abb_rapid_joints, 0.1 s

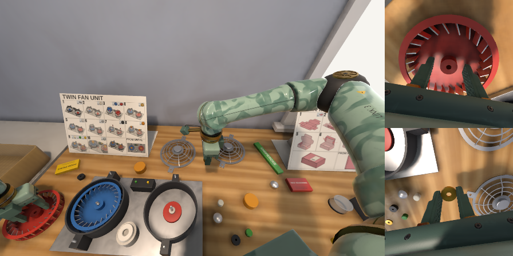R joints 101 45 -109 117 111 -88 26, 418 -186 941, 0 1 -100, 95 -31 0, 27. L joints 74 61 -91 75 107 -79 -120, 486 455 825, 0 0 -100, 38 -93 0, 52. Torso joints 341. Base. Camera 144 -28 1383, 70 -25 -67, -34 -94 0
T_ROB_R: MoveAbsJ [101.1,44.8,-108.9,116.8,111.2,-88.0,26.0], vmax, fine, tool0;
T_ROB_R: g_MoveTo 26.7;
T_ROB_L: MoveAbsJ [73.8,60.7,-91.3,75.3,106.7,-79.0,-119.6], vmax, fine, tool0;
T_ROB_L: g_MoveTo 52.3;
Set_torso [340.6];
Set_base [0.0,0.0,0.0];

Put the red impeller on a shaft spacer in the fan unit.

T_ROB_R: g_MoveTo 16.7;
T_ROB_L: MoveAbsJ [73.1,60.4,-91.2,74.8,106.1,-77.9,-120.1], vmax, fine, tool0;
Set_base [0.0,0.1,0.0];
